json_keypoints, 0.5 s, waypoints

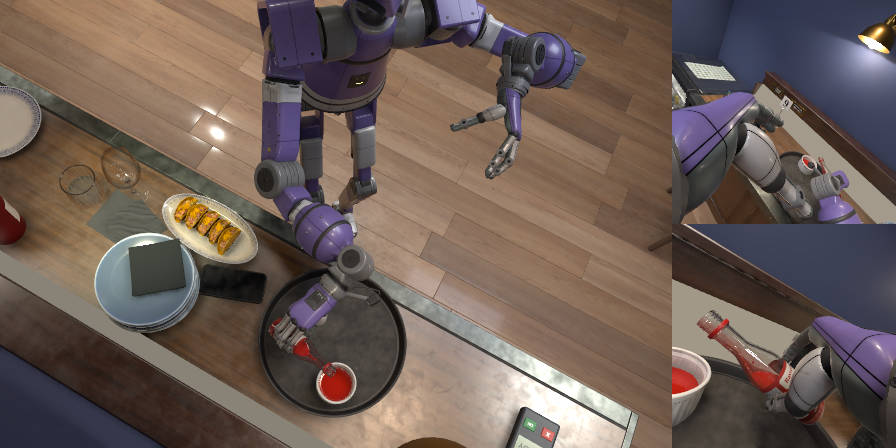R 648 -327 83, 35 -43 -83, 29 -80 53, 39, tips 16 19 125, 20 72 125, 5 72 125, -13 71 122. L 421 93 383, 24 -86 -46, -97 -26 -3, 96, tips 15 12 123, 21 -106 124, 4 -106 125, -13 -107 122. Camera 873 -424 1333, -35 19 -92, 28 96 9
{"right": {"points": [606.0, -275.3, 182.9, 639.6, -303.3, 67.4, 656.3, -350.0, 98.4], "thumb": [16.5, 18.6, 124.5], "index": [20.3, 72.1, 125.1], "middle": [4.5, 72.1, 125.0], "ring": [-12.6, 71.4, 122.3]}, "left": {"points": [392.8, 195.1, 438.0, 365.4, 77.7, 381.3, 477.5, 107.4, 384.3], "thumb": [15.1, 12.0, 123.1], "index": [21.1, -105.6, 124.2], "middle": [4.0, -106.2, 125.3], "ring": [-12.5, -106.9, 121.5]}}

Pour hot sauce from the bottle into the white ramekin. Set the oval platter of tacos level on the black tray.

{"right": {"points": [599.3, -278.8, 186.2, 641.5, -308.7, 75.7, 652.6, -344.3, 98.2], "thumb": [16.8, 49.6, 115.6], "index": [20.5, 55.1, 121.1], "middle": [4.5, 63.3, 122.4], "ring": [-11.7, 67.0, 121.3]}, "left": {"points": [392.6, 195.2, 438.1, 365.3, 77.7, 381.4, 477.3, 107.4, 384.4]}}
